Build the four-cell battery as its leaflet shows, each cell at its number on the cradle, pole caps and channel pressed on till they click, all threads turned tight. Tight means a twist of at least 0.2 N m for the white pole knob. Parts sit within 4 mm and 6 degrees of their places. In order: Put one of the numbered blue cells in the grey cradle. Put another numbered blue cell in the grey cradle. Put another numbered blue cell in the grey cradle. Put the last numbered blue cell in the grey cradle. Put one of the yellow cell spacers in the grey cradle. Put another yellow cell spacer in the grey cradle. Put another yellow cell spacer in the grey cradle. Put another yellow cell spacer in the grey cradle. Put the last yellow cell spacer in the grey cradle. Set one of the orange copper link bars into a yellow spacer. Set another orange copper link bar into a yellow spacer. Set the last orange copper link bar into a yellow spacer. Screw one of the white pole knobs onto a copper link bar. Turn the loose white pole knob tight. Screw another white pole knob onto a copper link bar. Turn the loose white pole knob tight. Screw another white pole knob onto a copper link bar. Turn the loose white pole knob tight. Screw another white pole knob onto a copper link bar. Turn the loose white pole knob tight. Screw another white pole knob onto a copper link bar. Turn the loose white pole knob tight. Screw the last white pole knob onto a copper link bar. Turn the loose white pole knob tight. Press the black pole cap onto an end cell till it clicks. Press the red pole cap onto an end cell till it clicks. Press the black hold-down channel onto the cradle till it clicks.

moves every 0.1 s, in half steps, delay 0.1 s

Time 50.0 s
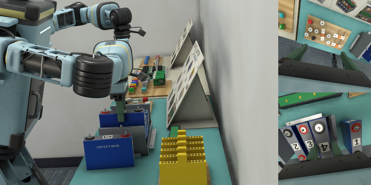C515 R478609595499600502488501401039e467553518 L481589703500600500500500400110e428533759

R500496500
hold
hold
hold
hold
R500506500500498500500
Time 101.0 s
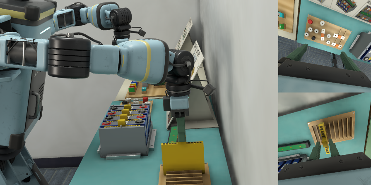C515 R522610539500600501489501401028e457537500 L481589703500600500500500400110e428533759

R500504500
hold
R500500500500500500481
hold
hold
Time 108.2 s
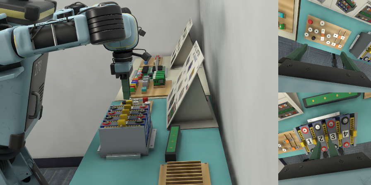C515 R483598615499600502489502401024e477525542 L481589703500600500500500400110e428533759

R498490396
R498490396e458490404
R497488397e452490407
R497488397e445494410
R496490396e440500414
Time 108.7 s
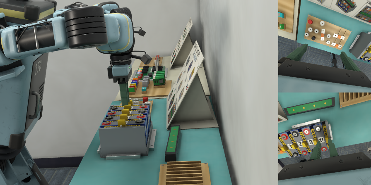C515 R482595587499600501489501401024e467523516 L481589703500600500500500400110e428533759

R497488397
R496490396497500501500
R497488397
R497490397
R497490397e419508441
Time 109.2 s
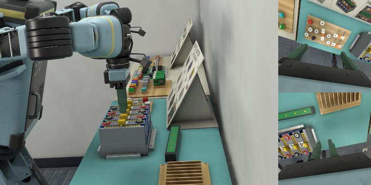C515 R482592559500600500489500401024e448524493 L481589703500600500500500400110e428533759

R498490400e421510449
R497490421e438508464 L501506503500498500500
R497494444 L504520505500496500500
R501496472 L506552509500494500500
L507582511500492500500
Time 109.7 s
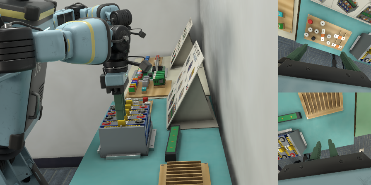C515 R481589538500600500489500401024e430527481 L481592703500600500502500400110e428534759

L507600511500492500500
R500502500 L507600511500492500500e508524495
L507596511498492499500e508522495
R500500500 L506586509498494499500e511522493
L503570507500496500500
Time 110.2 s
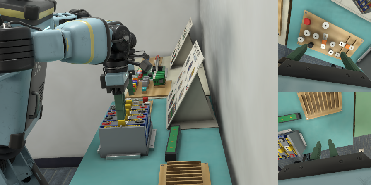C515 R481590537500600500489500401024e429527481 L483618706500600499510499400110e430540758

L502544504
L501528503500498500500
L500516500500498500460
L502508501500500500460
L500506500500500500460
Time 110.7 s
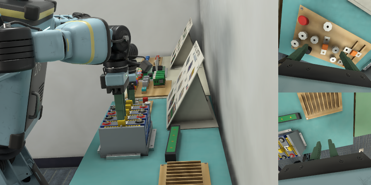C515 R481589538500600500489500401024e430527481 L484628707499600499512500401099e432544757

L500504500500500500460
L500502500500500500460
L500500500500500500464
hold
hold
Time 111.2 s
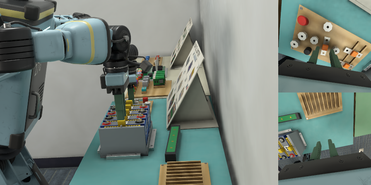C515 R481589538500600500489500401024e430527481 L484629707499600499511500401028e432545757

hold
L500516500
L501530498499500497500
L501530498
L502518501
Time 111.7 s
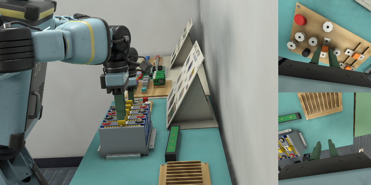C515 R481589538500600500489500401024e430527481 L484633707500600499512499401027e433546757

L500510500
hold
L500502500
L500502500500500500489
hold
hold
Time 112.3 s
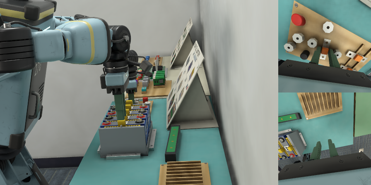C515 R481589538500600500489500401024e430527481 L484635707501600499512499401026e433547756

hold
L500496500
L499476497500498500500
L502450489500494500500
L505432465500484500500
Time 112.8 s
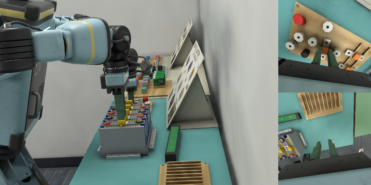C515 R481589538500600500489500401024e430527481 L484631706501600499513499401020e433546756

L509428440500472500500
L513436419502460501500e554482470
L515448406502454501500e567484459
L515454403500452500500
L513456402499452502500
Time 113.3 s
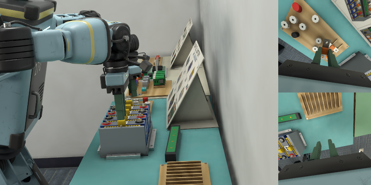C515 R481590538500600500489500401024e430527481 L487615687500600500543500410020e442542751

L516452402498452499500
L514456401498450499500
L515462399500450500500e564486427
L516468397500450500500e562486418
L516476395498448499500e557492415
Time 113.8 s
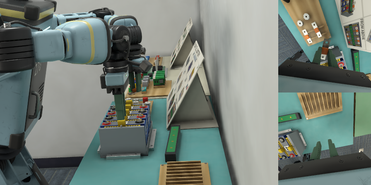C515 R481589538500600500489500401024e430527481 L491603660500600500579500438020e460540734

L516486395498446499500e551498409
L516492395500448500500
L515494399498450499500
L510508419498460499500
L509516444498472499500
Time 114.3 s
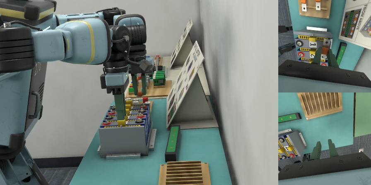C515 R481589537500600500489500401024e430527481 L495600632500600500598500481020e474539709

L505520473500486500500
L502516489500494500500
L501512498
L500508500
hold
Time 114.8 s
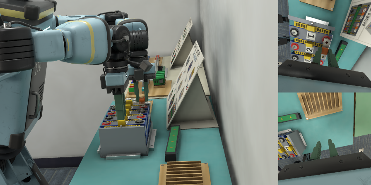C515 R481589538500600500489500401024e430527481 L496605627500600500600500491020e476542702

L500502500
hold
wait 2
L500508500503500499500
L498516499506500499500
L498520499504502498500
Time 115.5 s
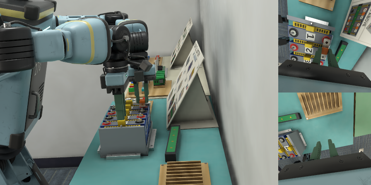C515 R481589538500600500489500401024e430527481 L496606627500600501600500491020e476542701

L498518499
L500518500
L500514500
L500508500
L500504500
